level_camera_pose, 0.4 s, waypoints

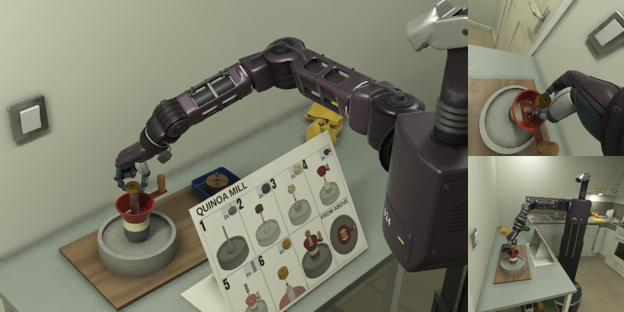R -217 979 1303, 1 100 0, -100 1 10, 14, tips 12 21 104, 12 58 105, 5 36 56, -8 34 50, -17 34 45. Base. Camera 1175, 0 57 82, 100 -1 0
R446745576501600500400501510014t500500500i500500500m500500500r500500500l500500500 B500500500

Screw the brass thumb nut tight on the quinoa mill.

R446745576500600499442501581000t502519494i503480493m500501497r500500499l500500499
